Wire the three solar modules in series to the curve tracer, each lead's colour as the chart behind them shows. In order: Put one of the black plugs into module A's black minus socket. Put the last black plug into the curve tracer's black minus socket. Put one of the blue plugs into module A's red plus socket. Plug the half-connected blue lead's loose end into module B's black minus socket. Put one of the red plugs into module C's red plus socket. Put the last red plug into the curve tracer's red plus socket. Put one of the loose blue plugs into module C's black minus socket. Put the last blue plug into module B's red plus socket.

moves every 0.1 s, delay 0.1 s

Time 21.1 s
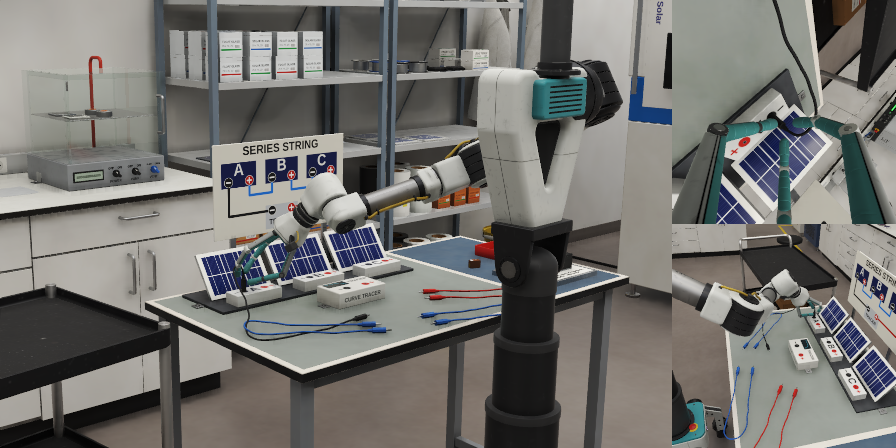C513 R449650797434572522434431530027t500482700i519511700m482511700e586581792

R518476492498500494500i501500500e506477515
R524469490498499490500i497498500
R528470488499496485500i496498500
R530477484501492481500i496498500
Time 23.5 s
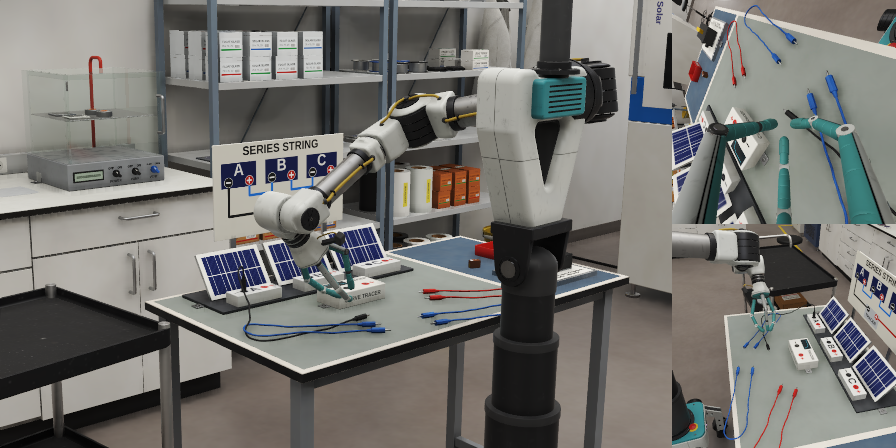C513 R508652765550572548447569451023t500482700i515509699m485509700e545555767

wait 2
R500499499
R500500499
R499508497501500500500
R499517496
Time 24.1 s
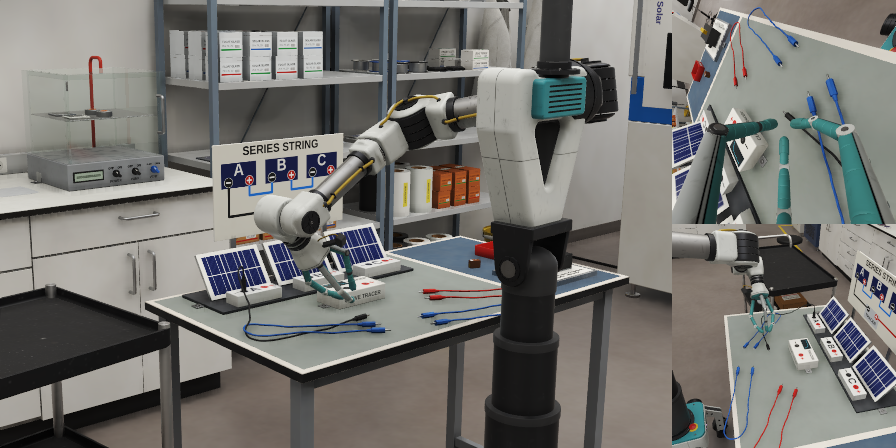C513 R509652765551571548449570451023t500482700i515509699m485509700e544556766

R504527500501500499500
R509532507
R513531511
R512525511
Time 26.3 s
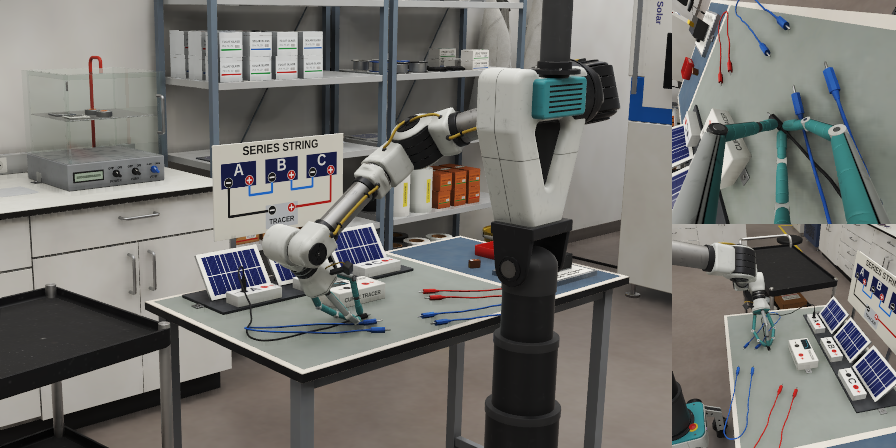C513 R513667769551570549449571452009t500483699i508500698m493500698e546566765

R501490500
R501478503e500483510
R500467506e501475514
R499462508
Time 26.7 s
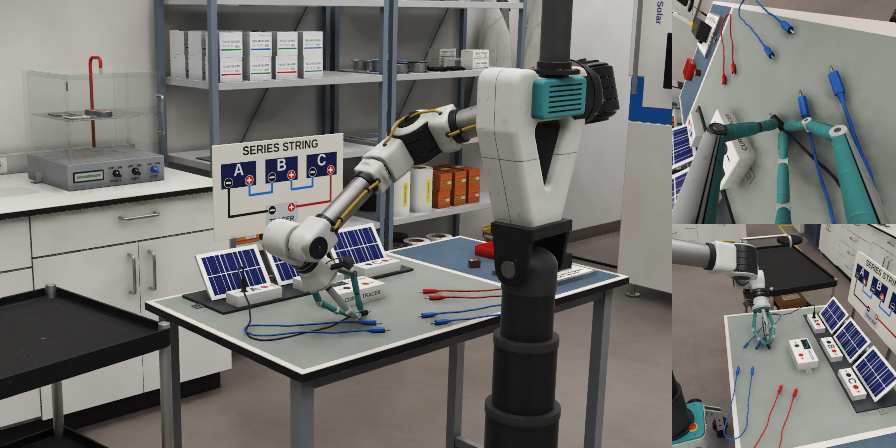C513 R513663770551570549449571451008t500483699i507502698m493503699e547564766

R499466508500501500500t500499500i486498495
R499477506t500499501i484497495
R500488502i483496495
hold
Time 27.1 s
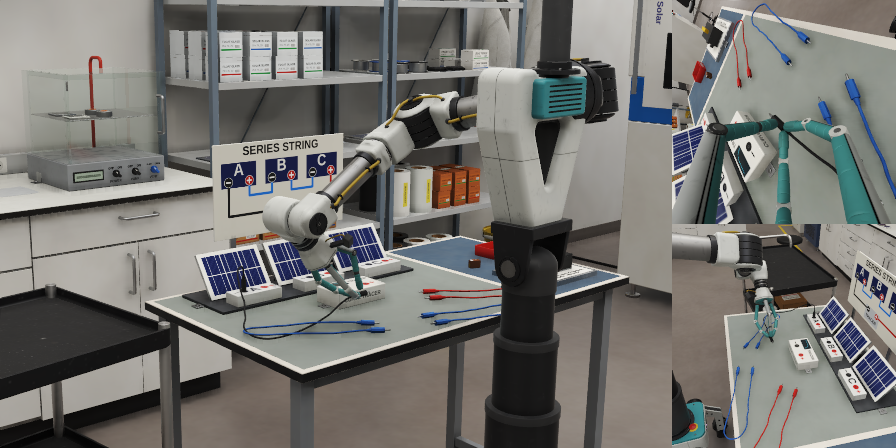C513 R513653773551571549449571452009t500482699i506502698m493503699e548556771

hold
Ri485498495m515497495
hold
hold
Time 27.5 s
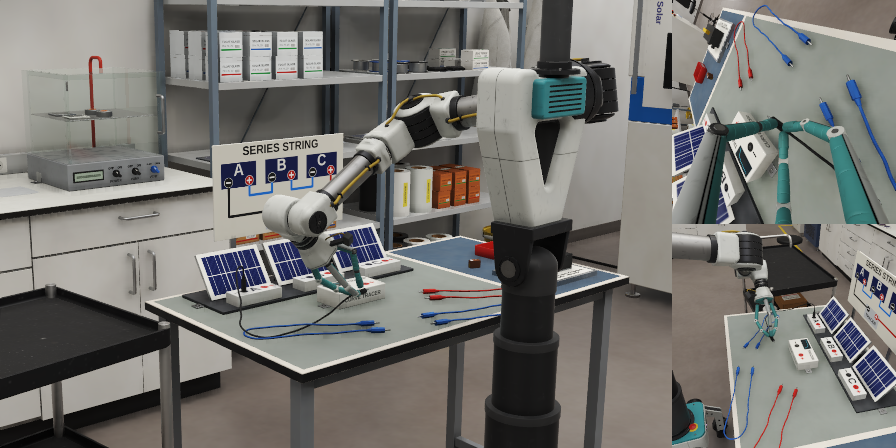C513 R513653773552570549449571452008t500482700i505501698m493504699e548555772

R500496502500503505500
R501493506499508512500
R502488512498513520500
R504486515497517525500
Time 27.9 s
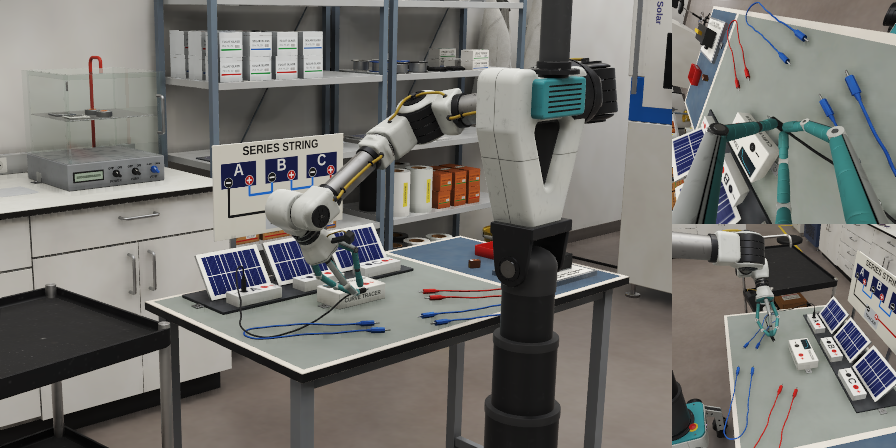C513 R513652774548575546440566454008t500482700i505501698m493504699e550554775

R504484517497519528500
R505484517496521529500e553481548
R505484517496521530500e556485544
R505485516496521530500e560490540
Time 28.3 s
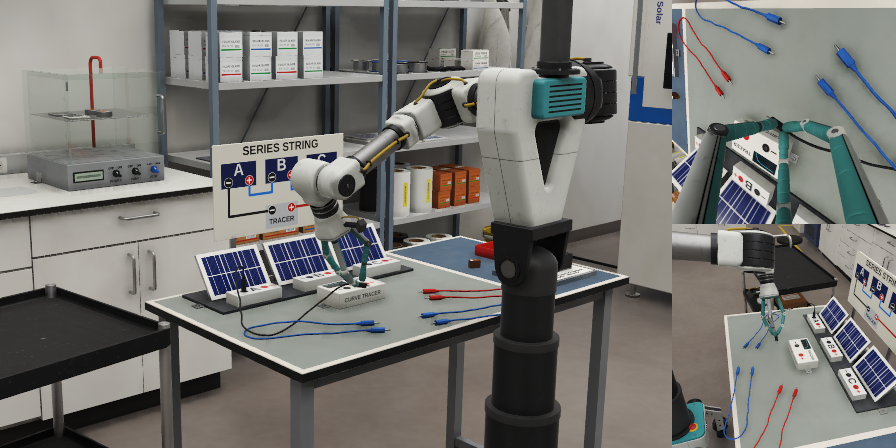C513 R513648779529590533413540469008t500482700i505501698m493504699e565547791

R505486516497520530500e562496535
R505486515497520530500e563500530
R505488515497520530500
R505489515496520530500
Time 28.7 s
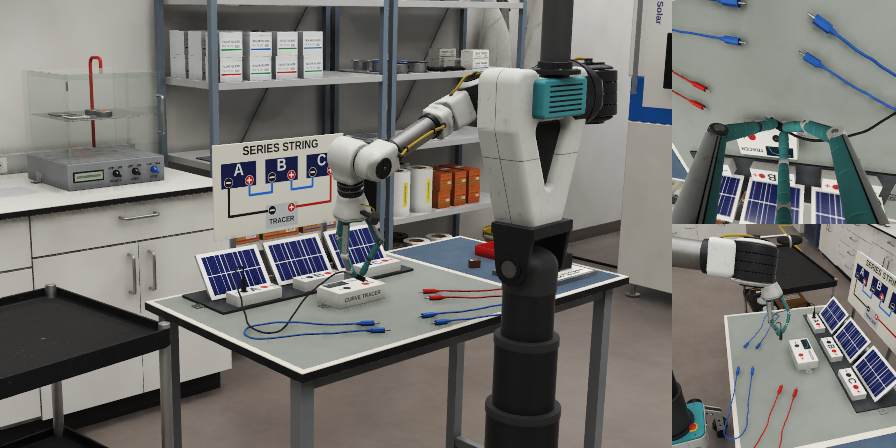C513 R513644785502596526400504492008t500482700i505501698m493504699e586544804

R505491514496520530500
R505492514496520530500
R506494514497520529500
R505495514497520529500
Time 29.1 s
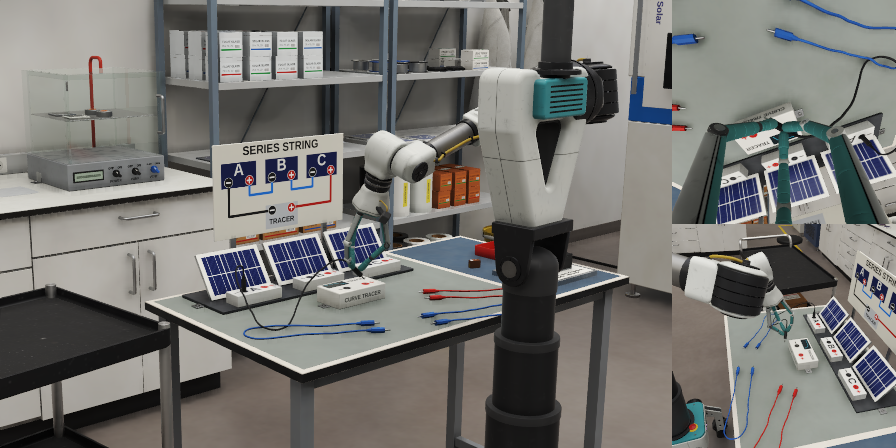C513 R513641790474593525406469517008t500482700i505501698m493504699e609549810

R505495513497520530500
R504495513497520530500
R504497512498519528500
R502501511498517525500
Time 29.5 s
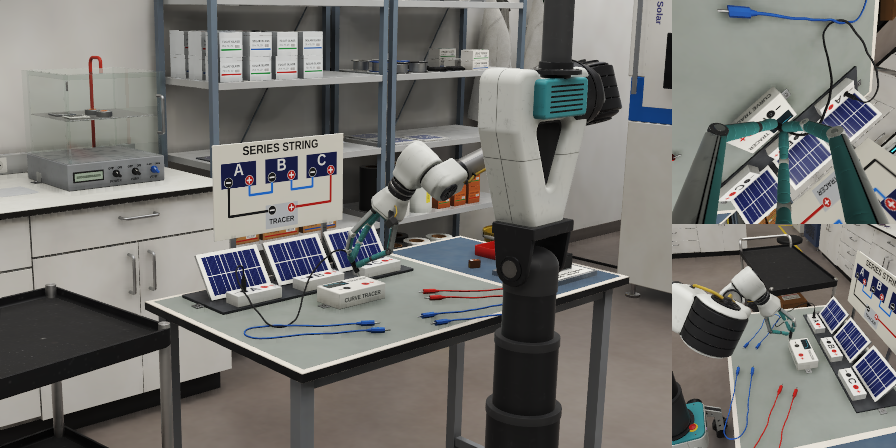C513 R513639797447579532433438541008t500482700i505500698m493504699e632562808

R499507509499512519500e524522490
R497513506499507512500e512516493
R496514503
R496514501
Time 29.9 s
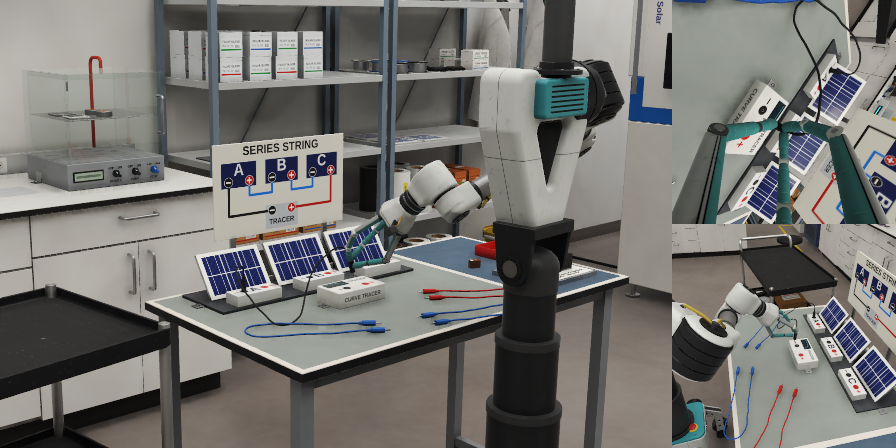C513 R512641800439570537449429549008t500482700i505500698m493504699e637568806

R497508500
hold
R500500499
hold
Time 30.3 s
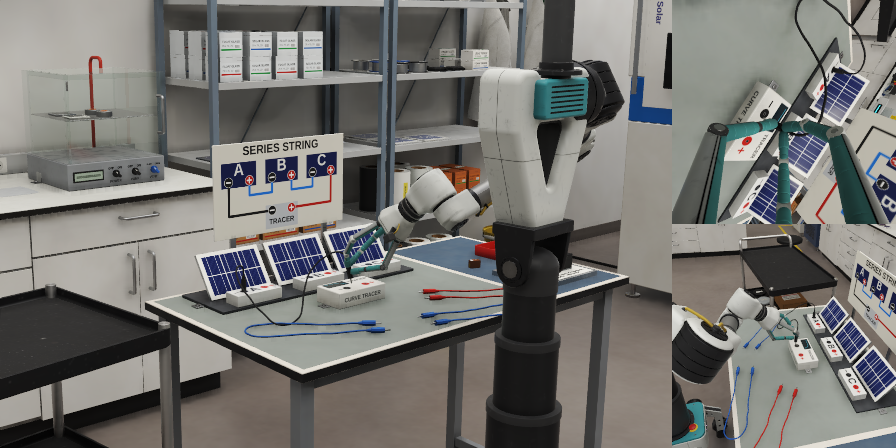C513 R511644800438569538450429549008t500482700i505500698m493504699e636570805

hold
R502505497502503512500
R503510495504506521500
R505511494503506520500
R503505495502503512500
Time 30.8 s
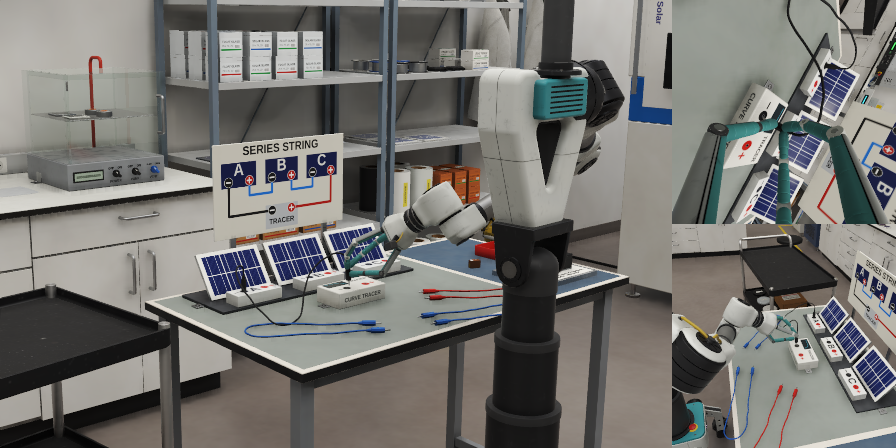C513 R511646800431559542463421549008t500482700i505500698m493504699e640575802

R500502499
R497502502
R497503504
R497503504
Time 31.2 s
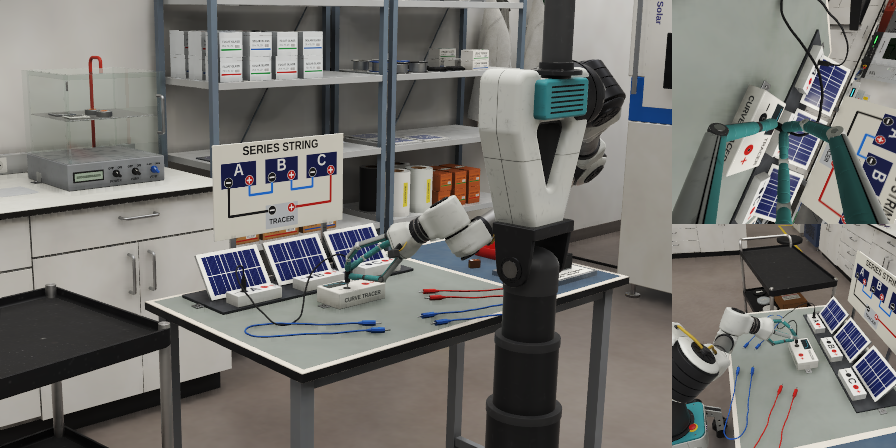C513 R511647800428554544469418549008t500482700i505500698m493504699e642580799

R498503502
R499502500
hold
hold
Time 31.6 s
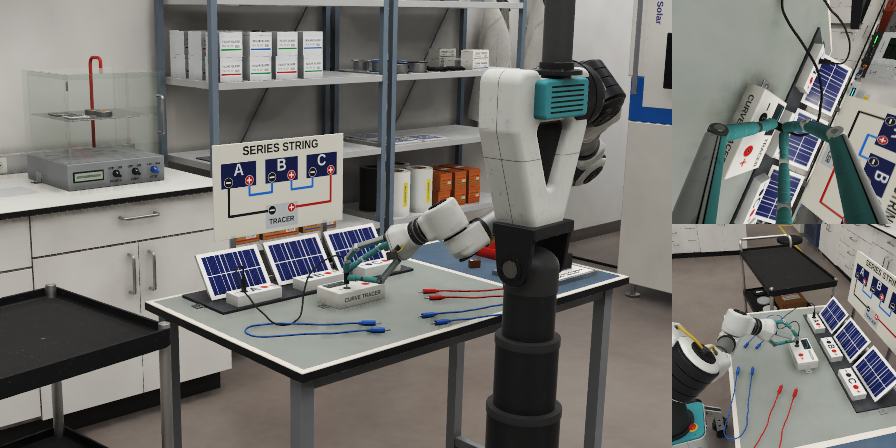C513 R510648801428553544469418549008t500482700i505501699m493504699e642580799

hold
R501504498e500498501
R502508497
R502511497
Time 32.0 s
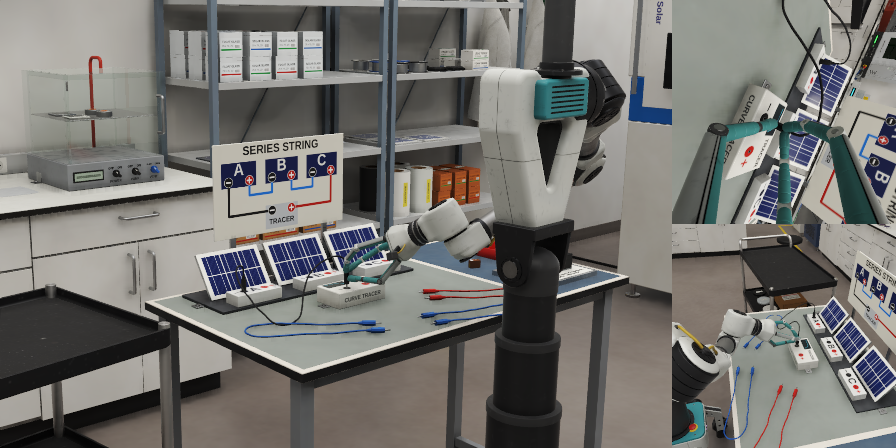C513 R510649801428553544469418549009t500482700i505502699m493505699e642580799

R503512497
R503512496
R503514496
R503516496i483492493m513490494
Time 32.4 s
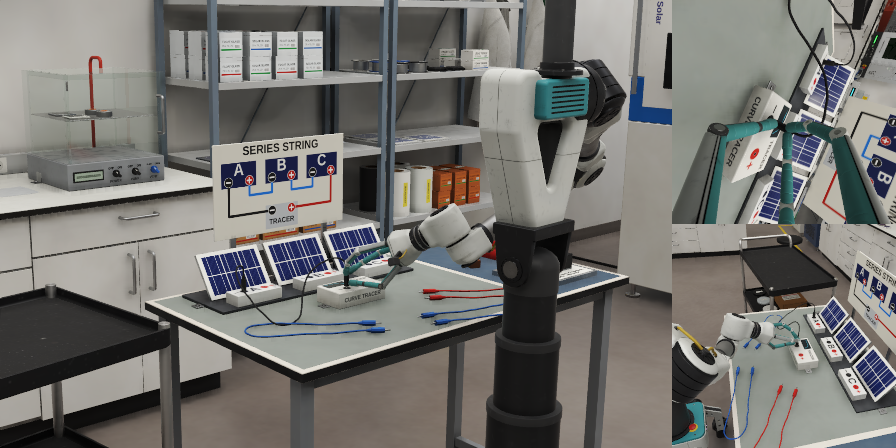C513 R511651801427553544470418548013t500482700i507507700m495510700e642581799

R504517497i483489493m512487495
R504519497i483490493m512488494
R503518498
R503518498
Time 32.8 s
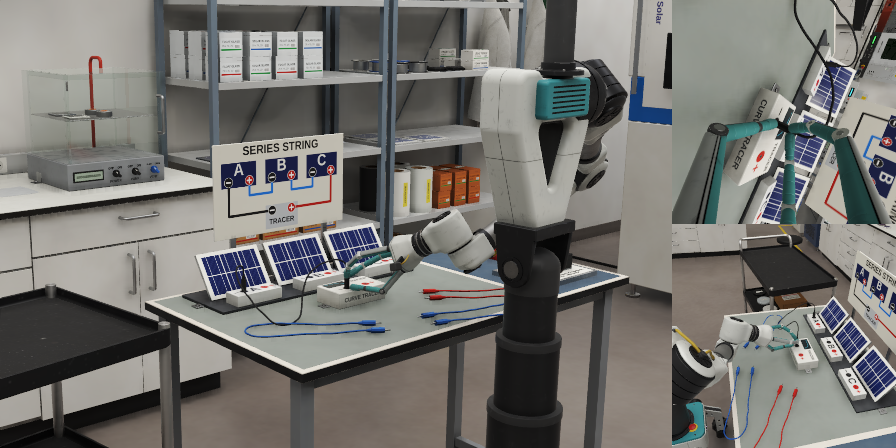C513 R512654800427551544471417548019t500483700i508513700m495516700e642583797

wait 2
Rt500494501
Rt500492501
R501512500t500489502
R498504501t500487502
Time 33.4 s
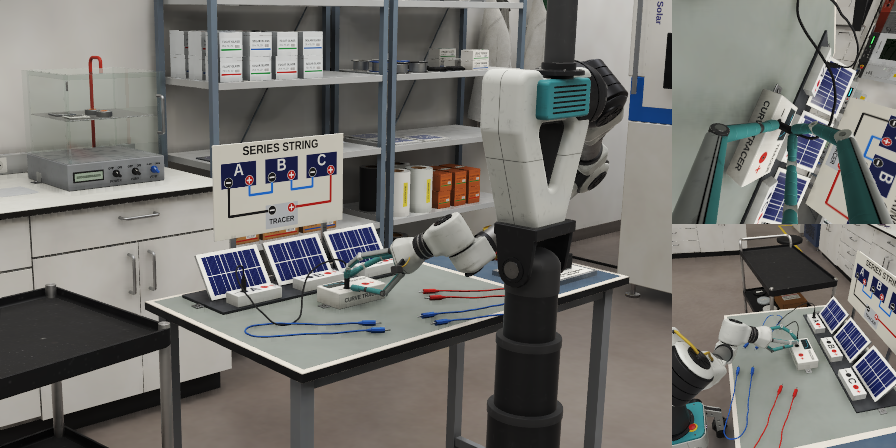C513 R512654800426551545471417547021t500485699i508514700m495518700e642584797

R496494503t500485503e497491505
R495489503t500485503e497488507
R495488502
R496491501
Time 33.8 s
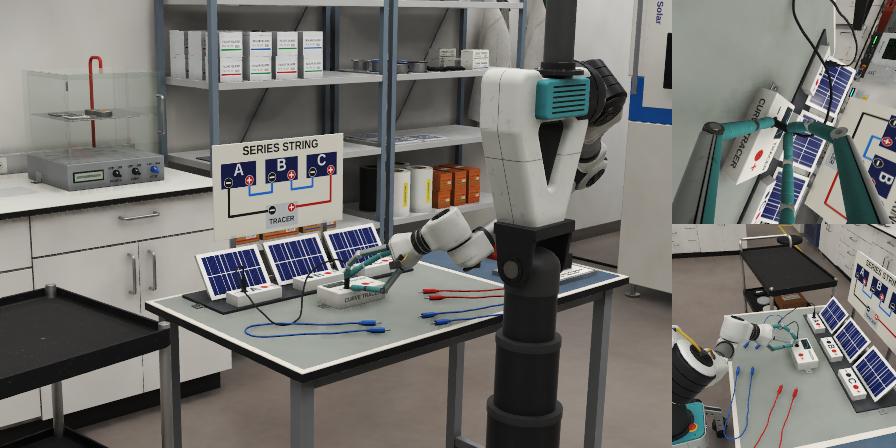C513 R511652801427553544470418548017t500475700i507505699m495509699e642582798

Rt500516497i484498494m513496495
Rt500524495i485501495m514498495
Rt500519496m514499495
Rt500501500
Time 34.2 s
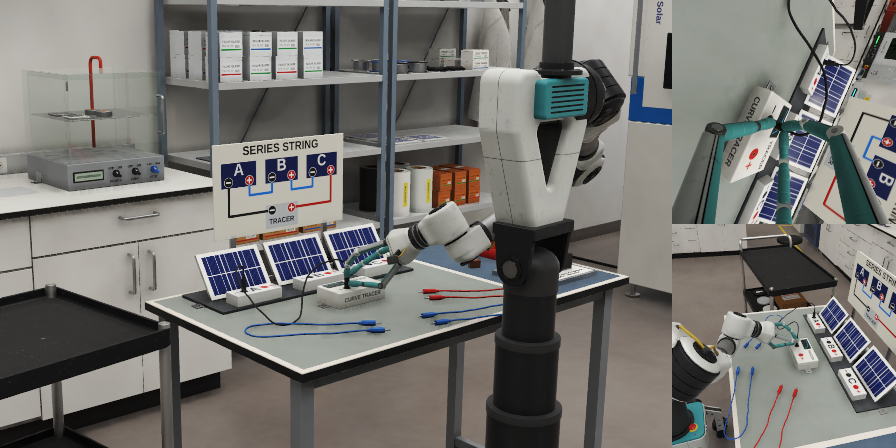C513 R510651801428554544469419549006t500485699i506500698m494503698e641580799

Rt500490502
Rt500496502i507508501m493504501
Rt500496501i512511501m489507501
Ri513513501m488508501
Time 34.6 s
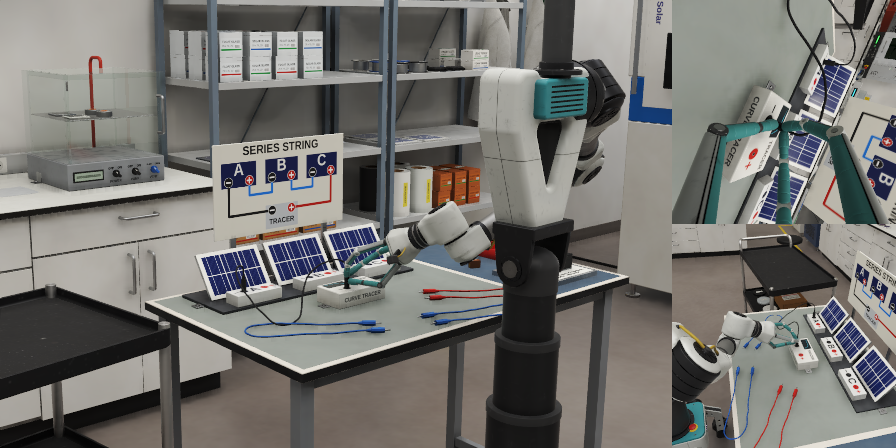C513 R510651801428554544469419549008t500483699i506500698m494504698e641580799

R501499498t500499500i508506501m494503501
R502498497i501500500m500499500
R507493494500500498500i498497500
R513488491499500497500i497497500m502499500
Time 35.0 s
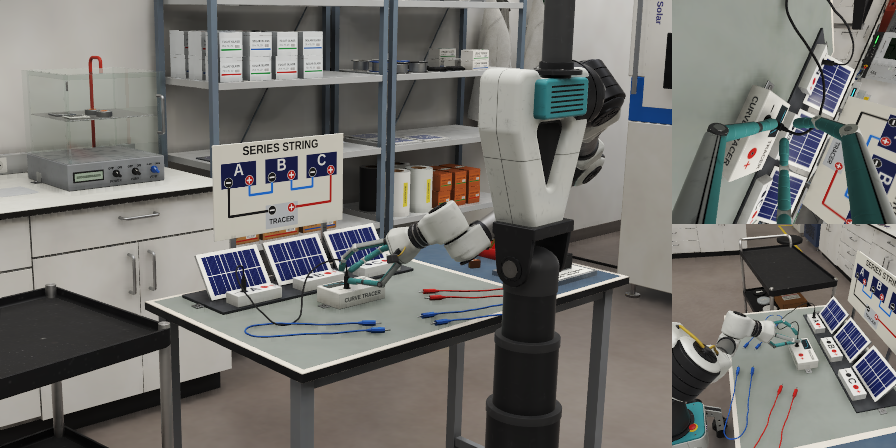C513 R510650801428554544469418549026t500483700i518512700m483510700e641580799

R520480486497500494500
R525475482495499490500
R521476479494497485500
R513481479493494480500e493468515
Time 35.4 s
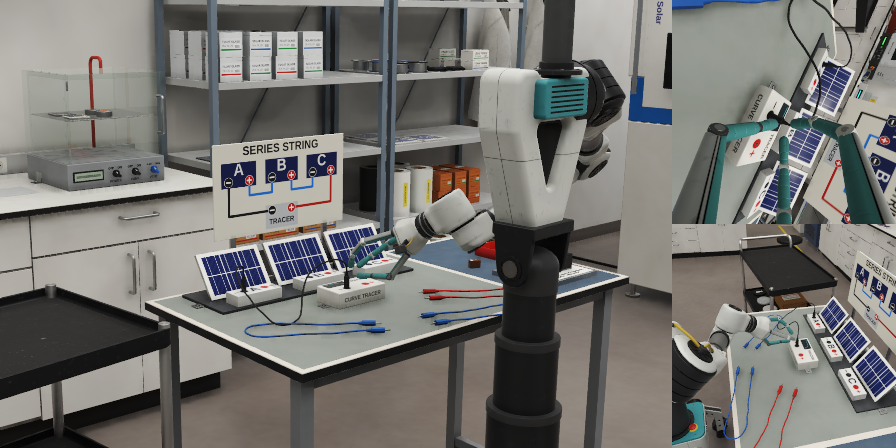C513 R518644796432561541462423552022t500483700i515509700m485509700e646574802

R502490479493491475500
R494496480493488471500
R489499479492487469500
R487500479492486468500
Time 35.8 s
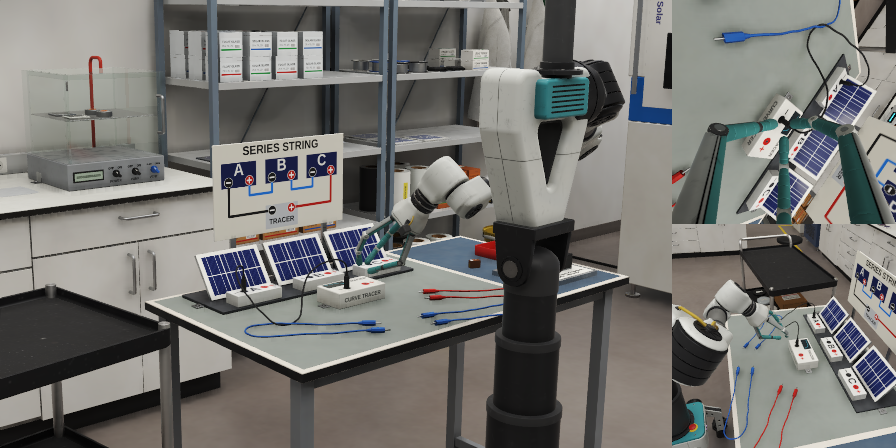C513 R520642790446579530440439552022t500483700i515509700m485509700e638566806

R487500479492486468500
R487501479492486468500
R487503479492487468500
R487504479492487468500e424480489
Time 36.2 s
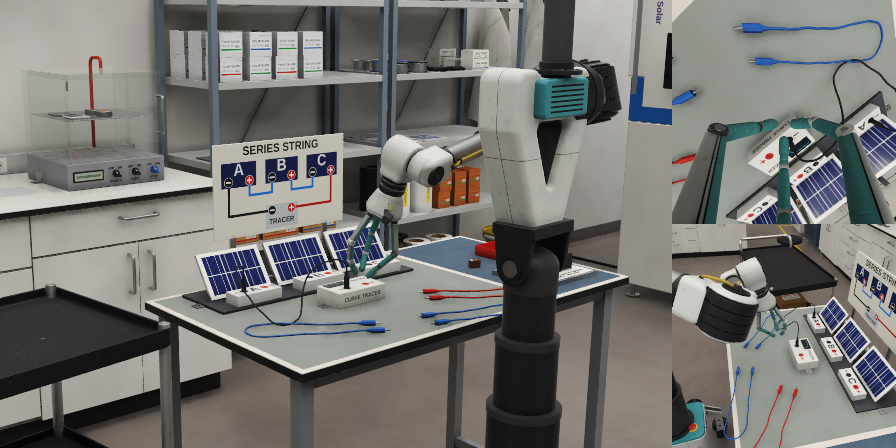C513 R517644782476596516415471544022t500483700i515509700m485509700e615556810

R486506478492487468500e423485482
R486507478492487468500
R486509477492487468500
R486510477492487469500
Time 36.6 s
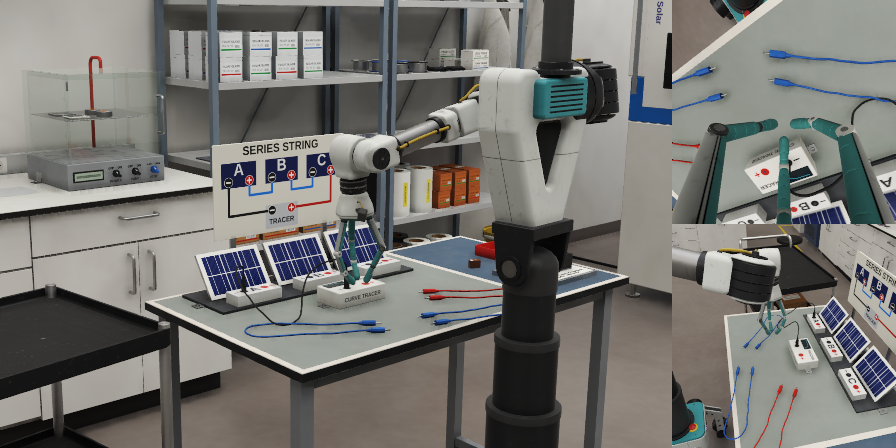C513 R515646775512599505405510530022t500483700i515509700m485509700e588551804

R487511477492487469500
R487512477492487470500
R488512479493487472500e435520434
R490511481494489475500e441516430
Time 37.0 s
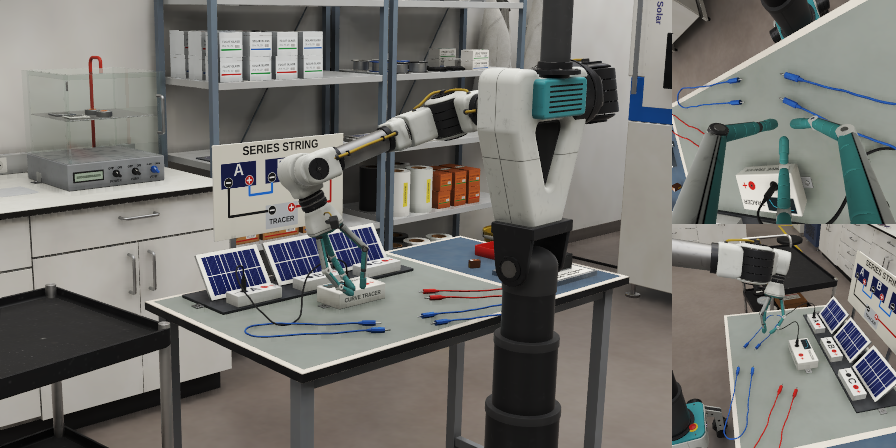C513 R512650767551586500414551510022t500483700i515509700m485509700e557557782

R492507485496491481500e454514437
R494504489497494486500
R497502494
R500501497500498497500
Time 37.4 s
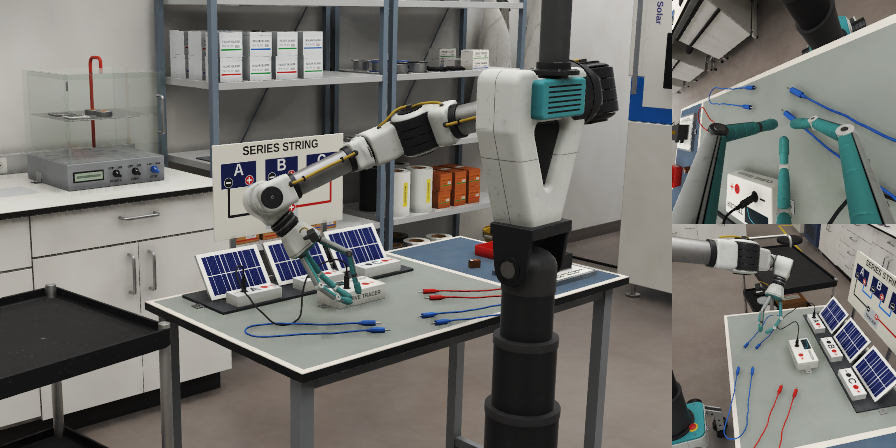C513 R510652762569572501428569498022t500483700i515509700m485509700e544562763

hold
R501499500
hold
R500500499
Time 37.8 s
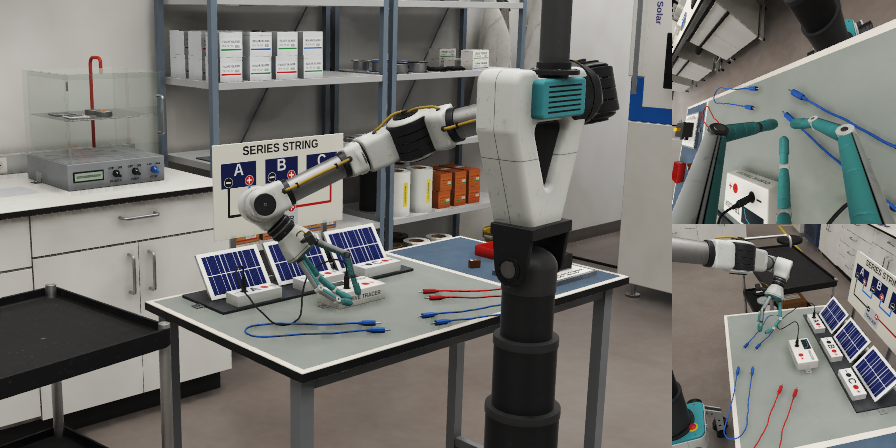C513 R510652762570571502429571497022t500483700i515509700m485509700e543562762

R498507499500501500500
R498517498
R506526498500501500500
R515531498501501500500
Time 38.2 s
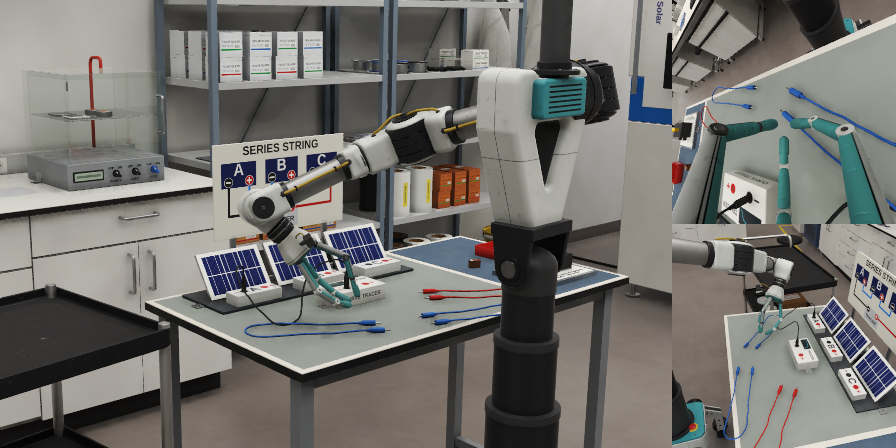C513 R510655762570571502429570498022t500483700i515509700m485509700e543564760

R519528500
R517524500
R512516499
R508510498
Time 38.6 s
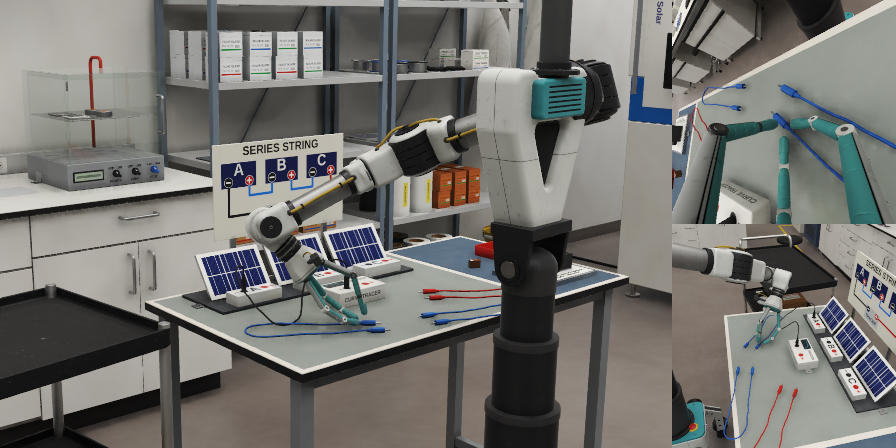C513 R515665762571571501429571499022t500483700i515509700m485509700e545570760

hold
R503504499i502505502m498505502
Ri503507502m498507502
Ri503508502m497508502
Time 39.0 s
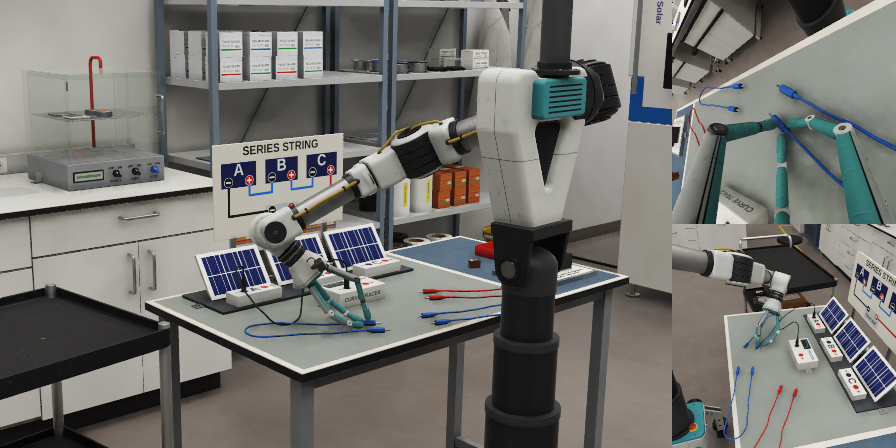C513 R516667762571571502429571499017t500483700i513503698m487503698e546571761

Ri504510503m497509503
Ri483495496m517495496
Ri479495494m521494494
Ri482495495m518495495
Ri486501497m513501497
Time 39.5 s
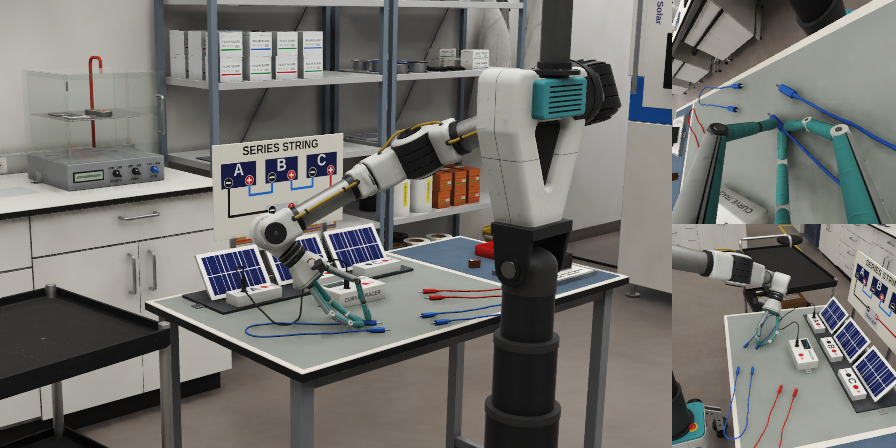C513 R516668762571571501429571499009t500482700i508500697m493500697e546572761

hold
Rt500501499i487502497
Rt500502499
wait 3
R501496499
R501490499e499491505
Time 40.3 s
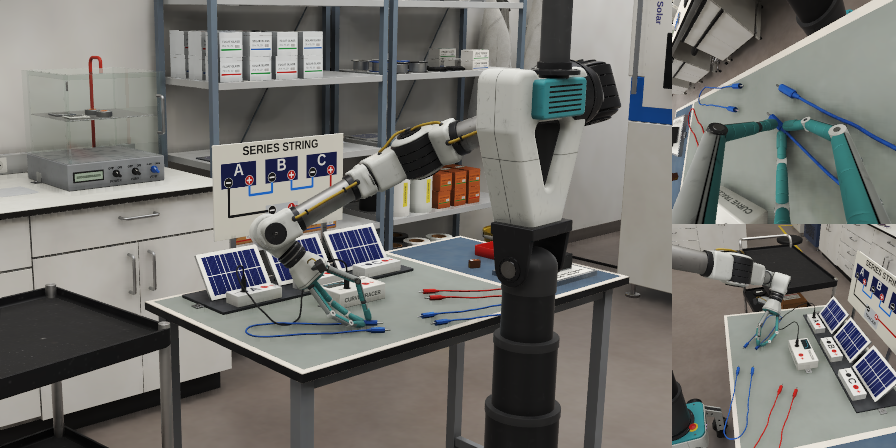C513 R516667762571571501429571499009t500483699i507501698m493501698e546572761

R498477501t500499500
R494466504i487499496m513498496
R492463504i487498495
R493467505m514498495
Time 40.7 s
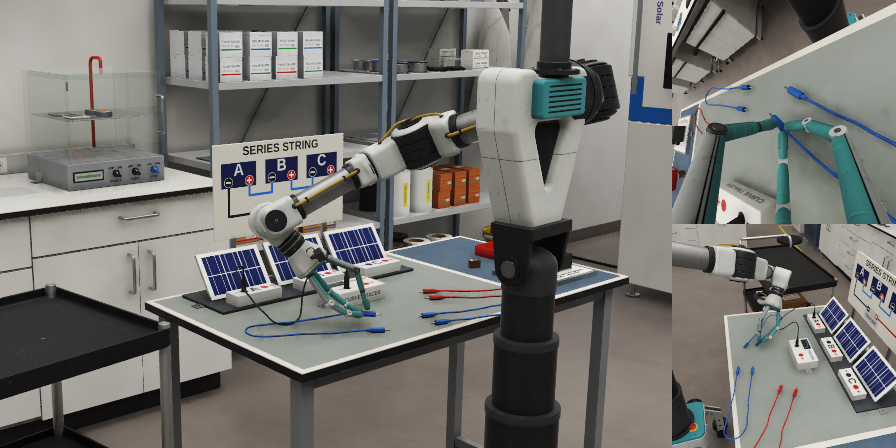C513 R515660763570571502429570499010t500482699i507503698m492503699e547567765

R495477502
hold
hold
hold
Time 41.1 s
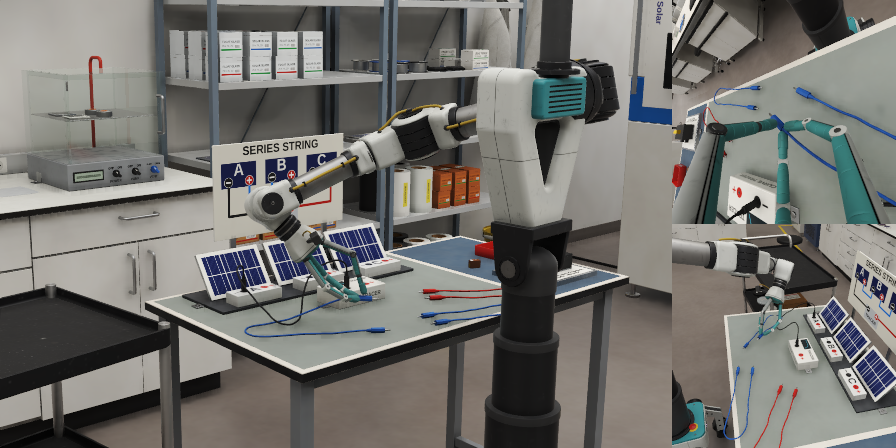C513 R513653764570571501429570499010t500482699i507502698m492503699e546562767

hold
R493494506501502508500
R484488514503503516500e514477529
R476482524505505525500e524466544
R472479527506506530500
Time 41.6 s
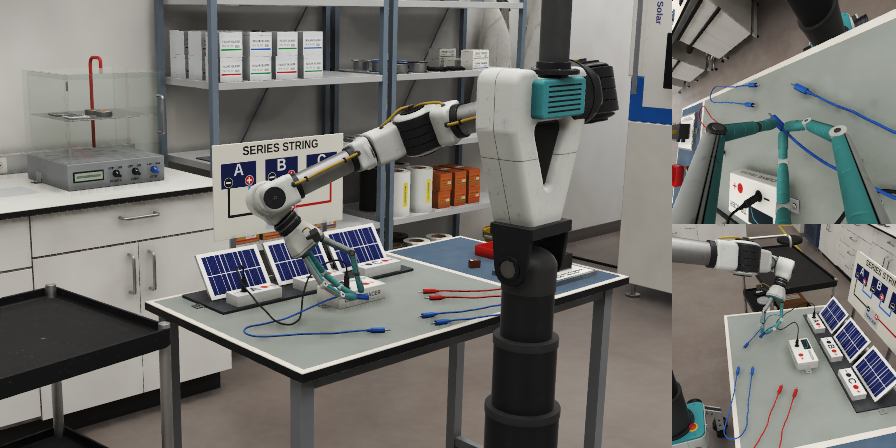C513 R511652766565576501424565501010t500482699i507502698m492503699e548559771

R470478528506507533500
R469478528506507534500
R469479528506507534500
R468481528506507534500
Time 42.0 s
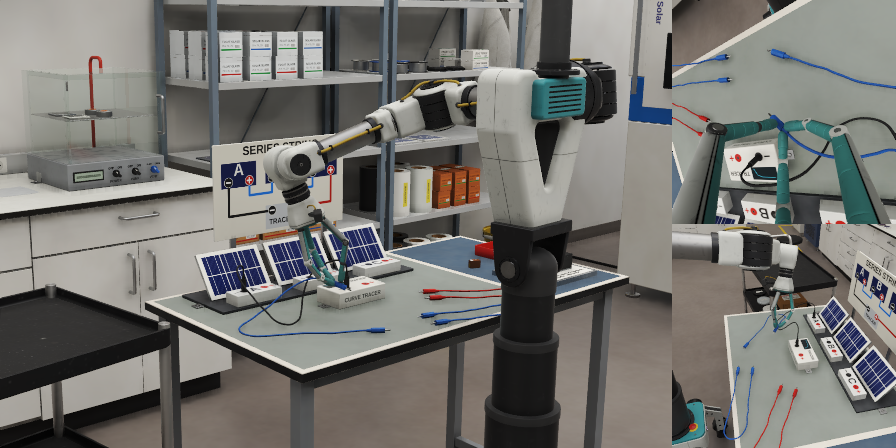C513 R498646776533594505406532511010t500482699i507502698m492503699e561548788

R469485528506507534500e545493531
R469489528506507535500e544501527
R469492527506507535500
R469495527506507534500
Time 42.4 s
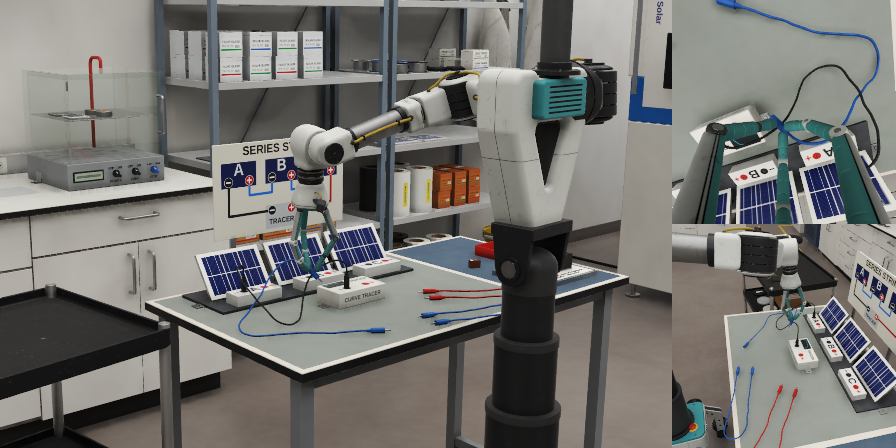C513 R485641788493599511403491521010t500482699i507502698m492503699e576544799

R468497527506507534500
R468498526506506534500
R471501524506506531500
R475505521505505527500
